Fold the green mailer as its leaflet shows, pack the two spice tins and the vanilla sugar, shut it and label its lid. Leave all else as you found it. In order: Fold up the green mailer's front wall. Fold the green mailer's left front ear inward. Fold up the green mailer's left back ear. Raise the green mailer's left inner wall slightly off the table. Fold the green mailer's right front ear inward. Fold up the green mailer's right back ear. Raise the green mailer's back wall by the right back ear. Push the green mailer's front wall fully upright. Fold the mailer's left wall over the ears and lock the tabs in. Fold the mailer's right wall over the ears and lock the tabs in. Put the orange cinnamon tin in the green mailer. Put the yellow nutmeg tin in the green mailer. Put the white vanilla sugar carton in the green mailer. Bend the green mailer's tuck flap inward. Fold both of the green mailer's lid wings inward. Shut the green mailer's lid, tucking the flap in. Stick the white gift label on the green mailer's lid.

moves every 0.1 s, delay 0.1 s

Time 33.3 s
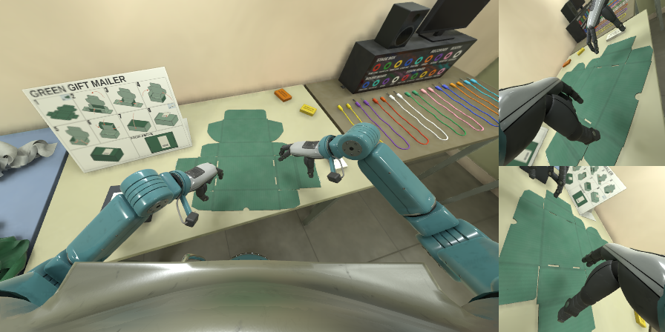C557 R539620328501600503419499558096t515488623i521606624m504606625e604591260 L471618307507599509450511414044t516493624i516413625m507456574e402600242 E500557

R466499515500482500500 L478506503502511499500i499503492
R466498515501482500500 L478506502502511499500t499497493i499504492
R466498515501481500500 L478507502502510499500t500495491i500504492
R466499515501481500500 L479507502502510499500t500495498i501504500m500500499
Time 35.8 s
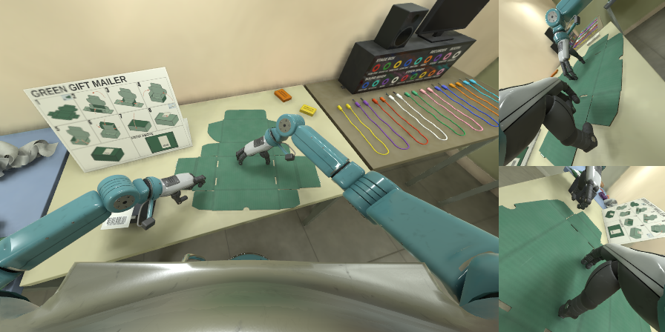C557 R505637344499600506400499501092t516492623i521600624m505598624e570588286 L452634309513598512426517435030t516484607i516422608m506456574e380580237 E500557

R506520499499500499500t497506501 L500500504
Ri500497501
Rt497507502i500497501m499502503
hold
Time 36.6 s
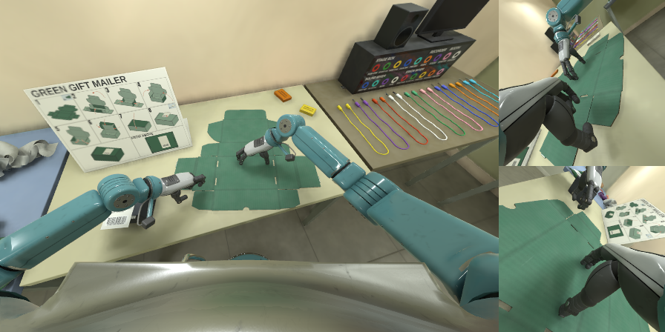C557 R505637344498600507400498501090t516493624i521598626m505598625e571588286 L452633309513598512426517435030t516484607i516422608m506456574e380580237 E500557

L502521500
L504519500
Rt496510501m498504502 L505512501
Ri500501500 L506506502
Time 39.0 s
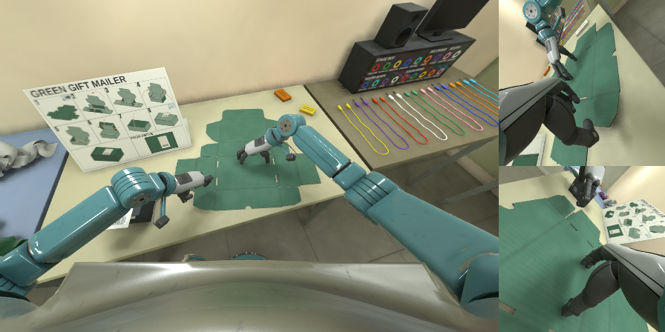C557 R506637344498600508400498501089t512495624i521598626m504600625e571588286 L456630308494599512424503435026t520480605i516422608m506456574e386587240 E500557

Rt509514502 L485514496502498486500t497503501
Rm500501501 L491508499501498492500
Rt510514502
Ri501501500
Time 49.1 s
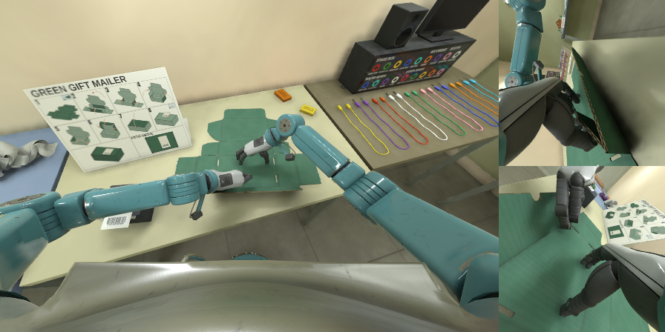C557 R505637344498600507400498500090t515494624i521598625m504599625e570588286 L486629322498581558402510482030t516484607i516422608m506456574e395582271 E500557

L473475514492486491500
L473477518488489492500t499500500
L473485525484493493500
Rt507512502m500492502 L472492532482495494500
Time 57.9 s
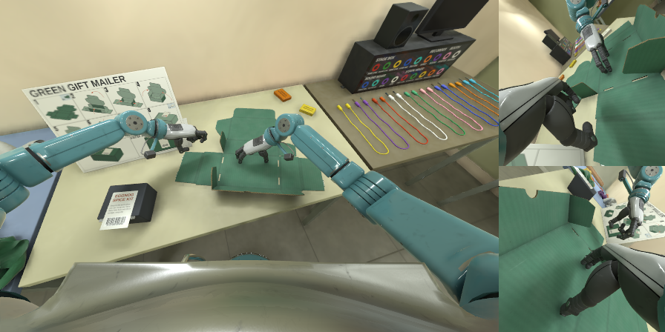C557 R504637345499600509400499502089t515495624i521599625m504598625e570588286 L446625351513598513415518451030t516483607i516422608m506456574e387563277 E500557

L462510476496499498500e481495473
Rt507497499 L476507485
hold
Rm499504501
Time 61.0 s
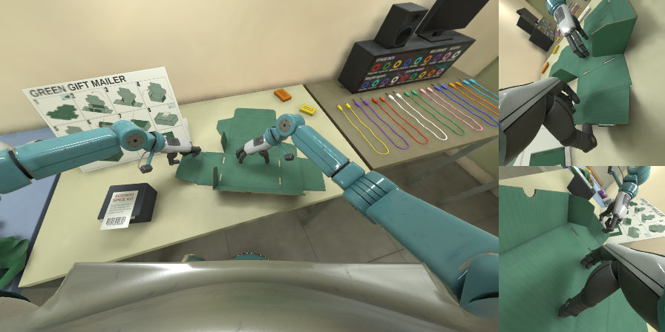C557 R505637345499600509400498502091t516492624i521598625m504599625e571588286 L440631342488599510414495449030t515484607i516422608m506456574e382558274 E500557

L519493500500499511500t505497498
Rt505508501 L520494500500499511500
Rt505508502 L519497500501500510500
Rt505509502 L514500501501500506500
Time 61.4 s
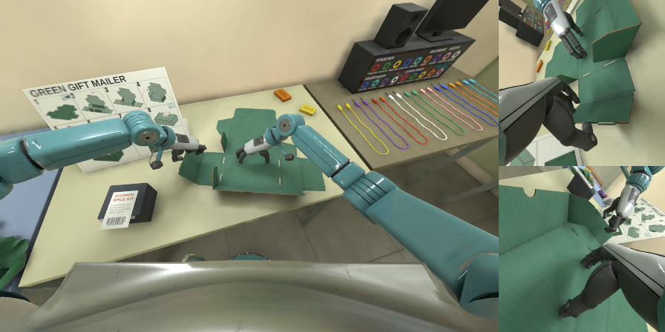C557 R505637345499600509400498502092t515493623i521599625m504599625e570588286 L444626342472595511416481449029t516483606i516422608m506456574e385557279 E500557

L508504501
Rt505509502i500500501m500499502 Lt503499499
Rt505510502 Lt502500499
Rm500498502
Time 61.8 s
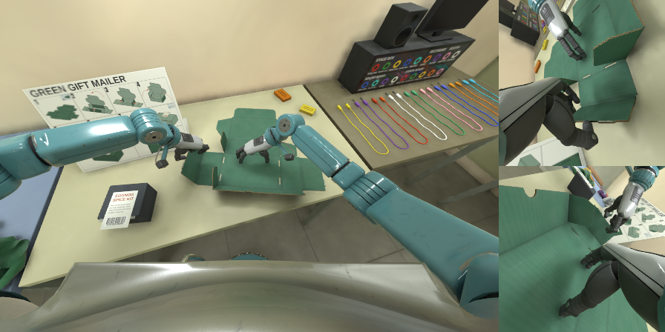C557 R505637345499600509400499502091t515493624i521599626m504600625e570588287 L446625342468594512417478449028t518482606i516422608m506456574e387557282 E500557

Ri500499500 L500503501499499496500t502501499
Rt501508502m500499501 L495496500499499488500
R506507497497501499500t500510502i500497501m500497500 L495486502499496484500
R510487496497503499500 L500473504498491485500t499502500e488488490
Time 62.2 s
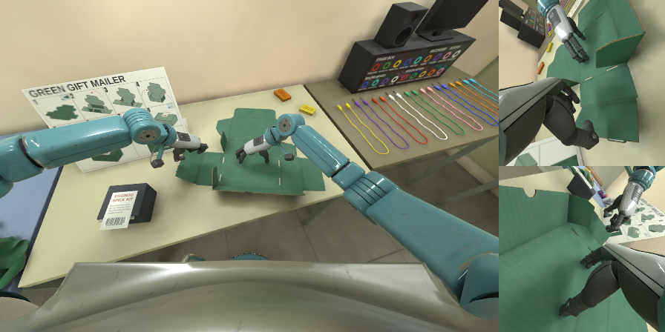C557 R505637345499600508400499502091t515494624i521599626m504600625e570588286 L445624341478597511415486449028t519482606i516422608m506456574e385556279 E500557

R513466497498503500500t501510501i500496501 L515468504497488487500t497502501
R513449499499503500500t501506500i500496500m500498500 L529468501497487489500
R512449497499504500500t500492499i500502499m500501500 L541477496497489492500
R513454494498505500500i500504498m500502500 L548488494499492495500t499500500
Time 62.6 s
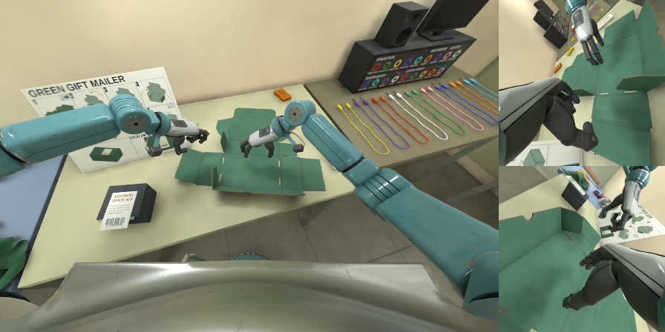C557 R510622343500600506400500506075t515505626i521594627m504597625e576586286 L454612342494600505424499435030t517484607i516422608m506456574e383553278 E500557

R514467490498508500500 L553496491500494497500
R515485485497513500500t500497499 L555498490501494498500
R515500480496516500500 L555498490501494498500e532512523
R515506478496518500500 L554498490501494497500e536512522
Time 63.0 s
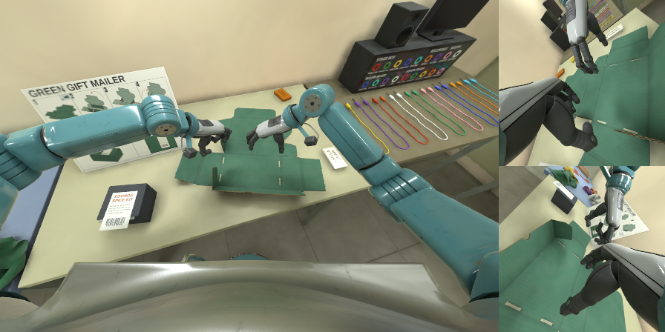C557 R516611338501600503402500521088t515495625i521598625m504599625e583584285 L476609338498600504430502429030t516484607i516422608m506456574e393557286 E500557

R516507478497518499500 L542499492501496498500e530509517
R516508477497518499500 L522500496500498499500
R515508477496517499500
R515508477496517500500
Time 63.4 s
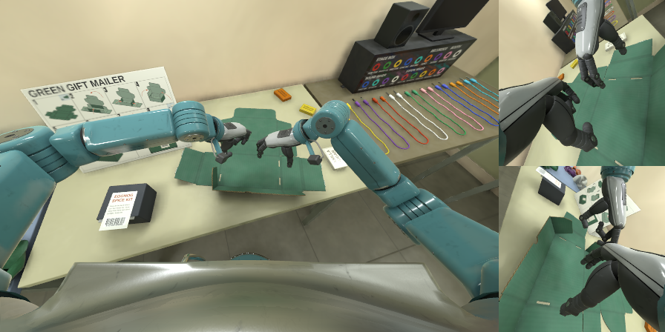C557 R522613328501600498411502545088t515495624i521598625m504599625e591589275 L490608335500600505434503425030t516484607i516422608m506456574e404560293 E500557

R516508477497518500500
R517508477497518499500
R516507477496518499500
R515508477496517499500
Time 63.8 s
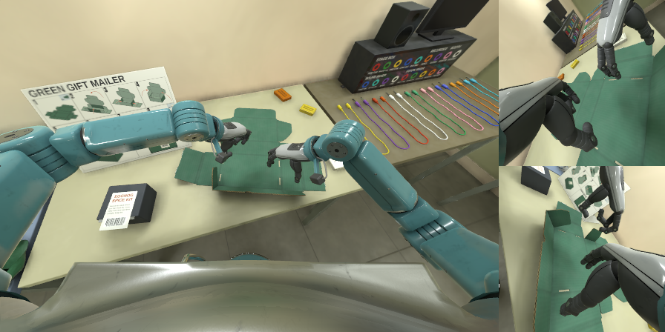C557 R529616318501600493426505567088t515495624i521598625m504599625e598593265 L490608336500600505434504425030t516484607i516422608m506456574e404560293 E500557

R516508477496518500500
R516508477497518500500
R513506482497514499500
R507503490
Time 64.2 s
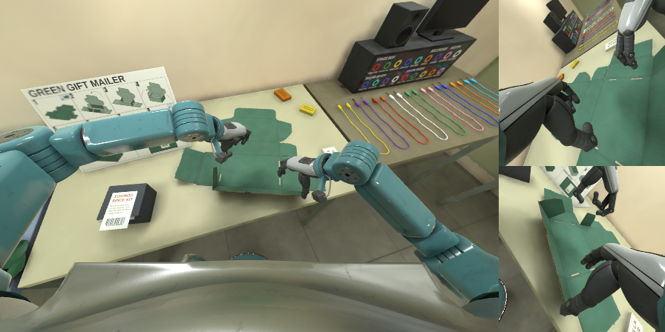C557 R536619309499599488445509583088t515495624i521598625m504599625e603595254 L490609336500600505434504425030t516484607i516422608m506456574e404560293 E500557

hold
R500500501500500500500
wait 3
L500500499
hold
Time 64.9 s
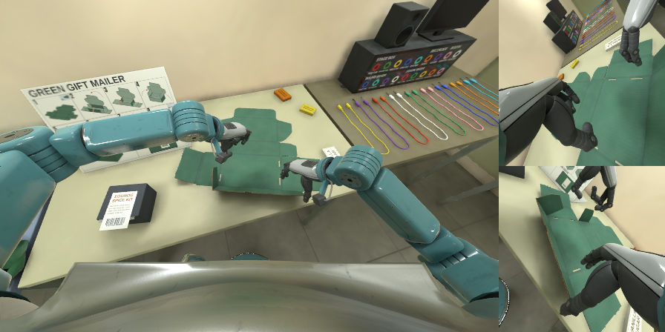C557 R537620307499599487448510585088t515495624i521598625m504599625e604595251 L490609336500600505434504425030t516484607i516422608m506456574e404560293 E500557

L499500499
hold
hold
hold
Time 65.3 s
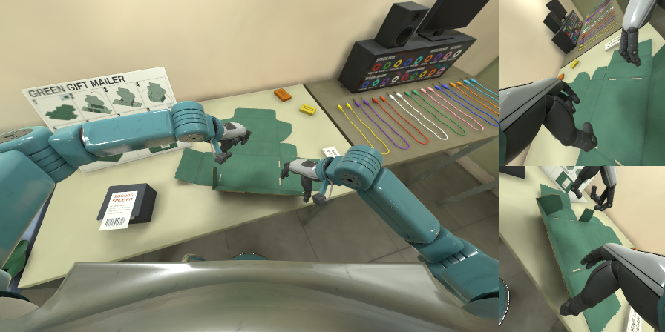C557 R537620308499599487448510585088t515495624i521598625m504599625e604595251 L490608335500600505434504425030t516484607i516422608m506456574e404560293 E500557

Lt500501501i500499502m500500501
Lt501504508i500493510m499499512
Lt501513515i502483516m498489532
Lt499522514i504479513m498459546
Lt499523507i505485506m499446537
Lt500514502m500456517
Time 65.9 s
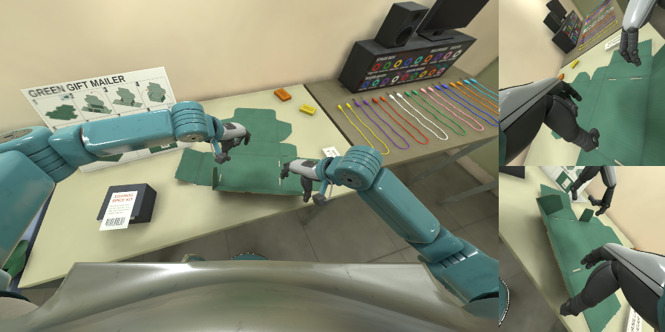C557 R537620308499599487448510585088t515495624i521598625m504599625e604595251 L490609335500600505434504425058t517497622i517404624m504444609e404560293 E500557

Li502496500m500476502
Lt499502500i501497499m500487499
hold
hold
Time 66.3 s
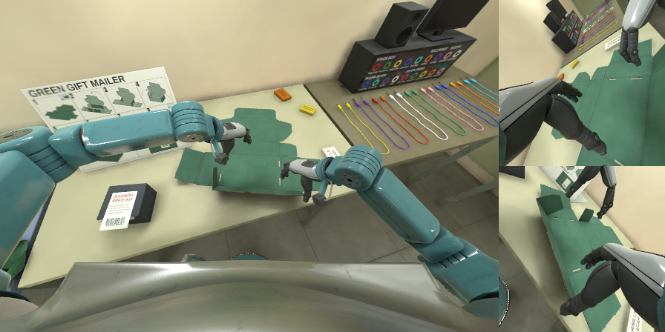C557 R537620308499599487448510585088t515495624i521598625m504599625e604595251 L490609335500600505434504425096t516512623i521395624m504398625e404560293 E500557

Ri500501500m500499500 Li500499500
Rt500498500i498502500m500486498
Rt500496500i496505500m501459483
Rt500494499i495506499m502452464
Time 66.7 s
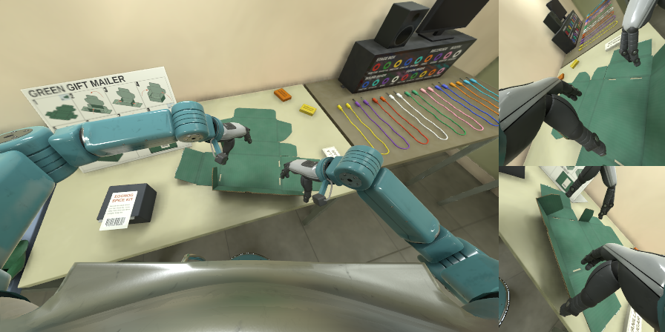C557 R537620308499599487448510585086t515494624i520600625m504589624e604595251 L490609335500600505434504425096t515512623i521394624m504394625e404560293 E500557

Rt500495499m502464455
Rm502485468
hold
Rm500499495
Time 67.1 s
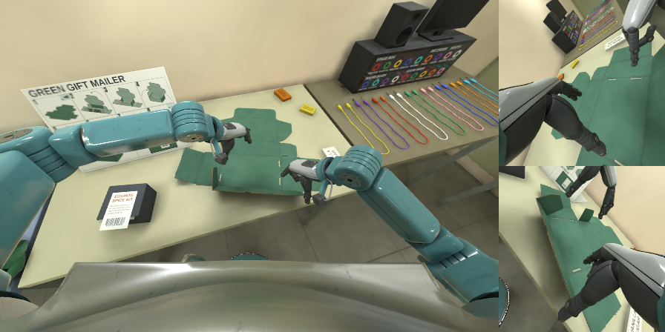C557 R537620308499599487448510585071t515488623i516604624m506544578e604595251 L490609335500600505434504425096t515512623i521394624m504394625e404560293 E500557

hold
hold
Rm500500499
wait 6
L501500500e502511496
Le505524491
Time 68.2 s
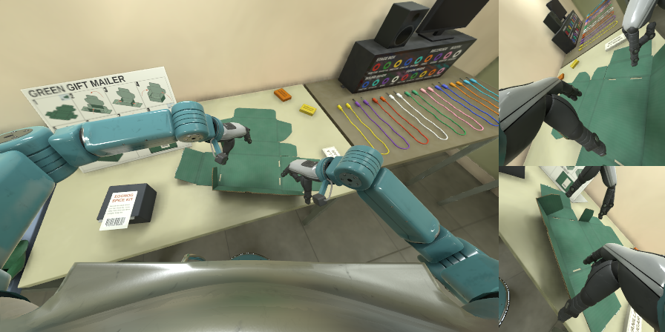C557 R537620308499599487448510585071t515488623i516604624m506543574e604595251 L490609335500600505434504425096t515512623i521394624m504394625e404560293 E500557

Le507533487
Le510535486
Le513535485
L500499500e516533484
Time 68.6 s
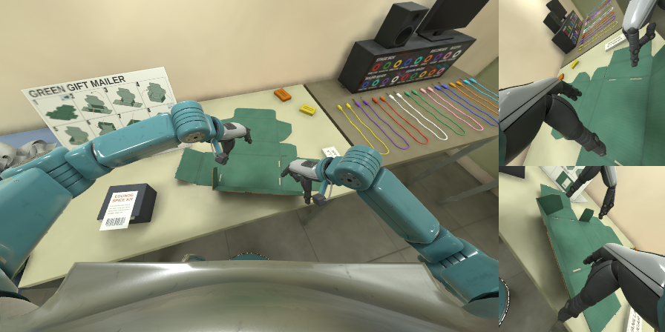C557 R537620308499599487448510585071t515488623i516604624m506543574e604595251 L490609335500600504434504425096t515512623i521394624m504394625e407572288 E500557

Le519532483
Le522531483
Le524530483
Le524526484
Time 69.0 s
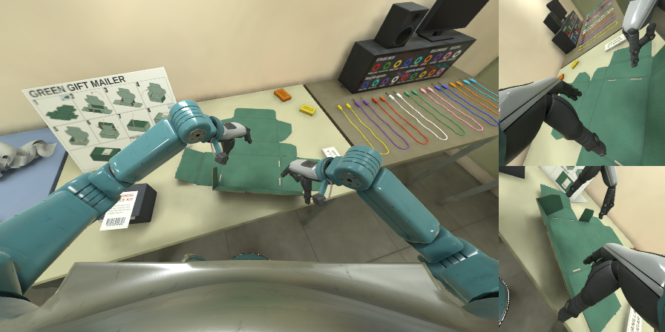C557 R537620308499599487448510585071t515488623i516604624m506543574e604595251 L490609335500600504434504425096t515512623i521394624m504394625e414586282 E500557

hold
L500500500
hold
hold
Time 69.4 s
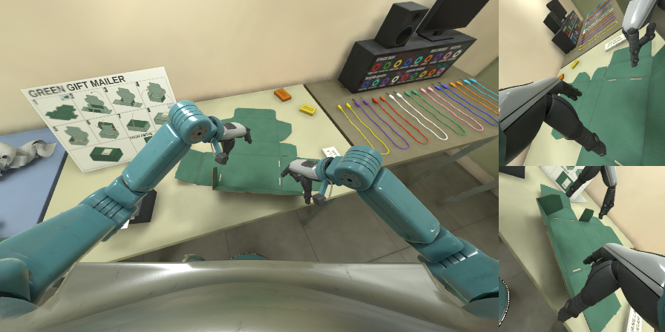C557 R537620308499599487448510585071t515488623i516604624m506543574e604595251 L490608335500600505434504425096t515512623i521394624m504394625e421592277 E500557

hold
R500506498507500499500t500502501i499500500 L500519500t500498501i500502501m500502500
R499511497513500499500t500503501i499498501 L500537500t500496501m500503500
R499513495516500499500 L499547499t500494501i500501500m500501500
R500512496516500499500t500502501i500498501 L500544499t500488503i500504501m500502501
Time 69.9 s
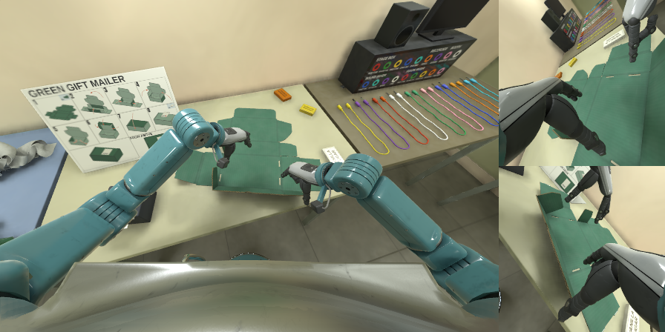C557 R536622307500600496448503585069t515489623i515604624m506543574e605595247 L490616335500600504434503425096t515511624i521396625m504395625e420594274 E500557

R500513496516500499500t500503501i500496501 L500538500t500497500i500503500m500504500
R499513496517500499500t500507502i500491502m500500498 L500529500t500495501i500501500m500503500
R499513496517500499500t500503500i500499500m500501500 L500522500t500505499i500495499m500501500
R499512497517500499500t500507501i500498500m500500499 L500518500t500502499i500496498m500503500
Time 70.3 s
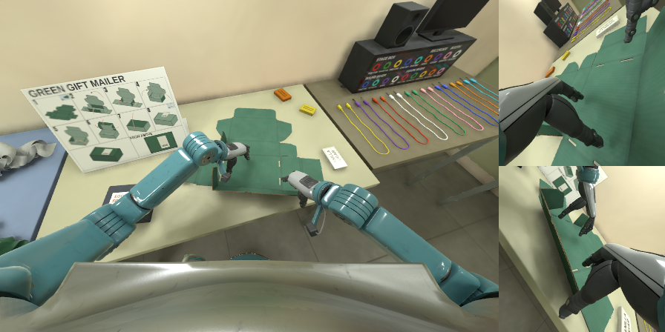C557 R536627307501598520448484584061t515493625i515595627m506544574e606596234 L490632335500600504434503425086t515503625i521404627m504399625e420598269 E500557

R500508501517500499500t500498499i500508498m500500501 L500517500t500502499i500497498
R500504506518500499500t500502499i500505498 L500516500
R500501508518501499500i500505498 L499514499
R500500509517500499500t500503500i500500499 L497514498i500496498
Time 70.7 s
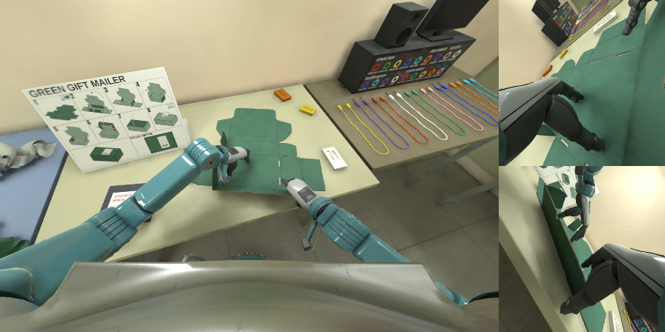C557 R536630308502590543447464577058t515497625i515595627m506544574e604597222 L490637336500600505434504425091t514508624i521405627m504401625e421599268 E500557

R502497511512499498500t500503500i500502499 Lt501494501i500492498
R504493515507497497500t500511501i500496500m500500498 Lt501489502i500496499m500502500
R501490518503493495500t500504500i500506498m500500501 Lt501485503i501500500m500504500
R497491518500489492500t500502498i500502498m500500501 Lt501484503i500504501m500505501
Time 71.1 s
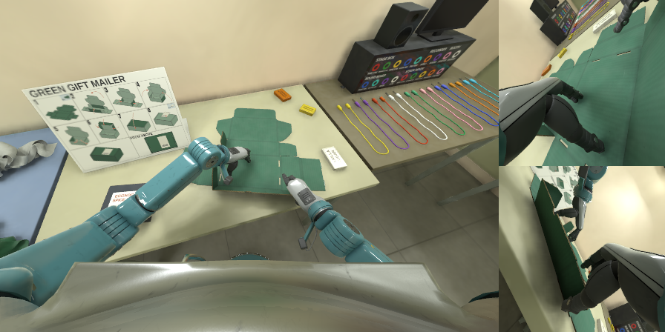C557 R537629313503581559445452569050t515502625i515590628m506544574e601598218 L490637336499600504434502425093t514508623i521400626m504401625e421599269 E500557

R492492518499486490500t500496499i500502497m500500501 L497513498t501485503
R489494518499486489500 Lt501487502i500502500
R485496516499486489500i500494491 Lt501486502m500504500
R482498514499486490500t499510500i500496499m500500499 Lt501485502i500501500
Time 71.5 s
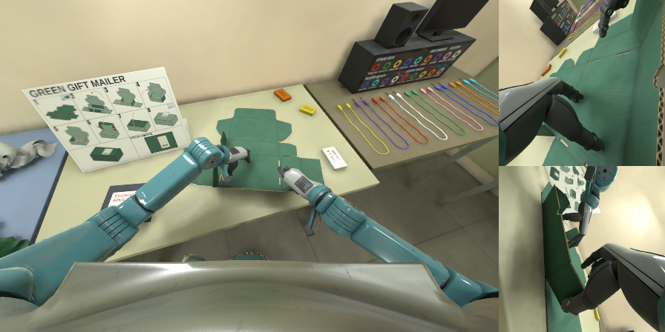C557 R534625320503580559428461557051t516500624i515590626m506544574e608594235 L490637336499600504434502425091t514508624i521403627m504402625e421599269 E500557

R479500511499485490500t500520500i500491503m500500497 Lt501486502
R477503508499485490500t501522499i501491505 Lt501488502
R475505504499486490500t502524497i501482500m500500497 Lt501489502i500499500m500502501
R475507500499486490500i501486499m500500497 Lt501490502
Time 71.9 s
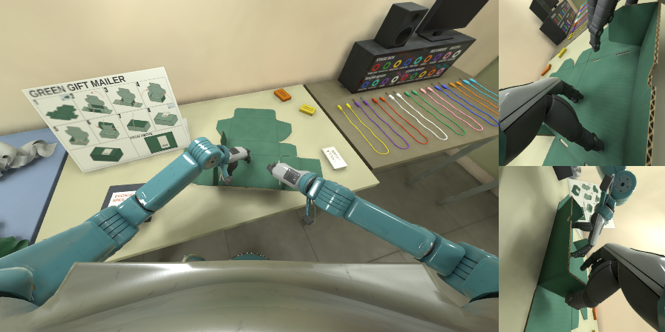C557 R526625324503580560413473541033t515515624i516580626m506544572e608592250 L490637336499600504434502425090t514507624i521403627m504403625e421599269 E500557

R475509496499486490500t501512498i501490499m500500497 Lt501491502i500498500m500501501
R475512491499486491500t502511498i501493499m500500497
R475515484499490493500t502510497i501493498m500500497 L497513498501500499500m500501500
R477517481499494496500t502506495m500500497 Lt501487502i500502500m500502500
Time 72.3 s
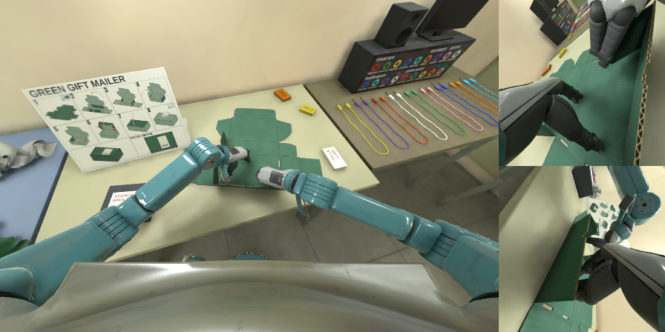C557 R516629322503580560403487522010t516529622i517565625m506544568e603591260 L490637336499600504434503425091t514508624i521401626m504403625e421599269 E500557

R485511486i500498499m500500497 Lt501485502i500503501m500503500
Rt501500498m500500497 Lt501485502
R499501500 Li500501500
Rt500499500m500501498 Lt501486502i500501500
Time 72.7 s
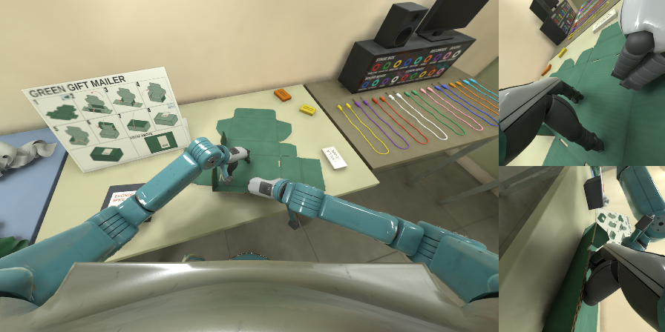C557 R510633317503580559402491517002t517535617i517561623m506544565e599595260 L490637336499600504434502425089t514507624i521403627m504403625e421599269 E500557

Lt501487502m500502500
Lt501489502i500499500m500501501
Lt501491502
Lt501492501i500498499m500500501
hold
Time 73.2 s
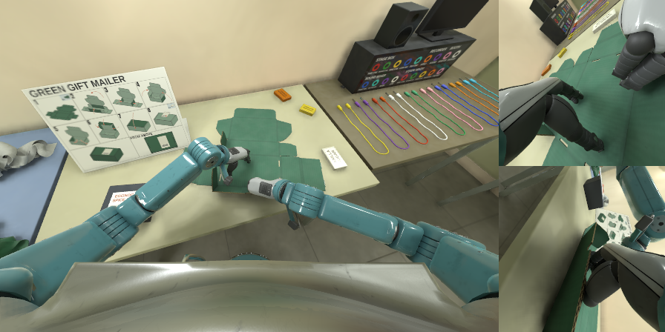C557 R509633317503581559402491517004t517534617i517561623m506545563e599595260 L490637336499600504434502425089t514507624i521403627m504404625e421599269 E500557

R501501502 Lt501489502i500499500
Lt501489502i500499500
R500501502500500499500 Lt501490502i500498500
Lt501491502
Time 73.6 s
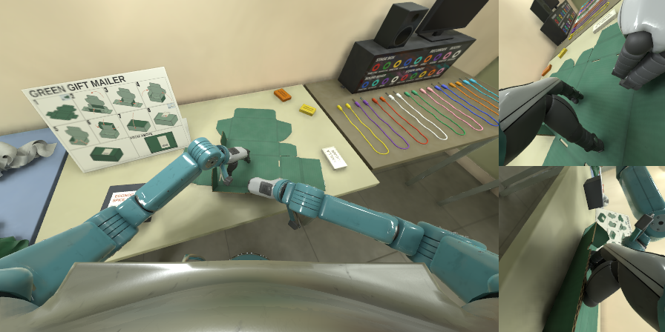C557 R510633317503581559402491517004t517534617i517561623m506545563e599595260 L490637336499600504434503425089t514507624i521403627m504404626e421599269 E500557

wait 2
Lt501490502i500499500
Lt501489502
Lt501488502i501500500m500501500
Li500501500
hold
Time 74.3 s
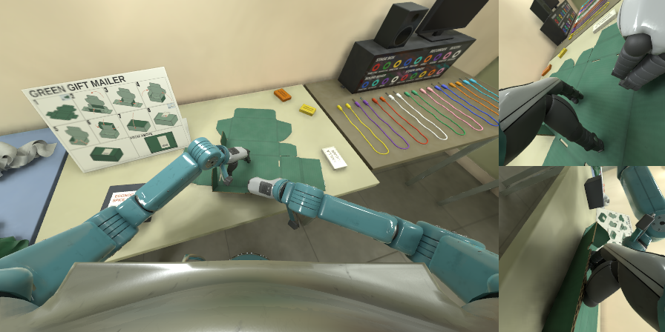C557 R510633317503580559402491517004t517534617i517561623m506545563e599595260 L490637336499600504434502425089t514507624i521403627m504404625e421599269 E500557

Lt501489502
Lt501490502i500499500m500500501
Lt501491502
R501500501 Lt501492501i500498499m500499500
R509493508502502501500 Lt501491502i500499500
R519484517504504503500 Lt501488502i500502500m500501500
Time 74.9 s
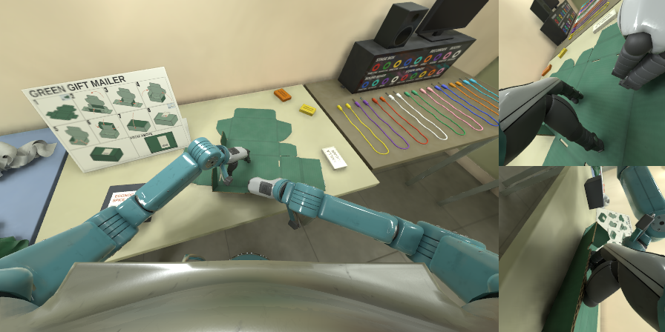C557 R510633317503580559402491517004t517534617i517561623m506545563e599595260 L490637336499600504434503425089t514507624i521403627m504404625e421599269 E500557

R525478519502508506500 Li500501500
R526477516498512509500 Lt501489502i500501500
R526476513494513511500e518486497 Lt501490502i500499500m500500501
R527475514490512510500 Lt501491502
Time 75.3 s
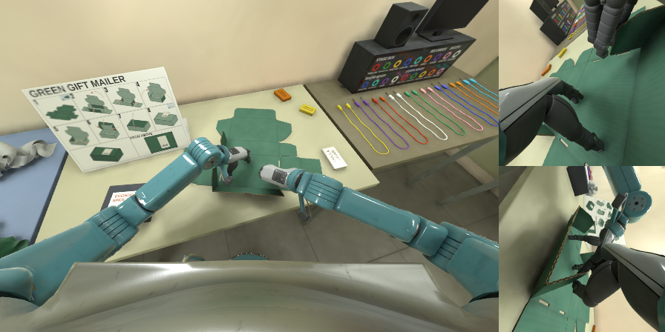C557 R520624324503580559406482530004t517534617i517561623m506545563e605591258 L490637336499600504434502425089t514507624i521403627m504404625e421599269 E500557

R528481521486509508500t498472503i498526497m500498512 Lt501492501i500499500
R527491527483505506500t498477497i498520487 Lt501491502
R527497532481503506500t499487488i499511484 Lt501489502i500501500
R526498535481502506500t501505495i500500499m500501501 Lt501488502m500501500
